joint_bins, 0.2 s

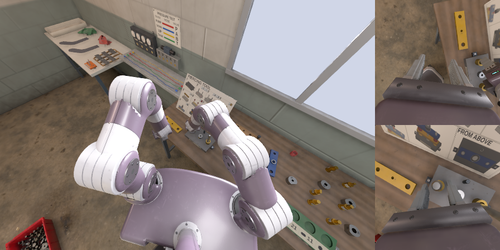R joints -37 56 25 76 -98 15 -52, 508 82 94, 47 4 -88, 8 -100 0, 45. L joints 0 -2 62 111 -126 19 -17, 360 246 193, 33 26 -91, 60 -80 0, 61. Torso joints 878. Base. Camera 12 17 891, 53 11 -84, 21 -98 0

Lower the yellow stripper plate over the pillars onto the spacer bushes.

129 113 105 158 157 127 98 122 129 152 108 125 148 123 116 165 128 128 128 128
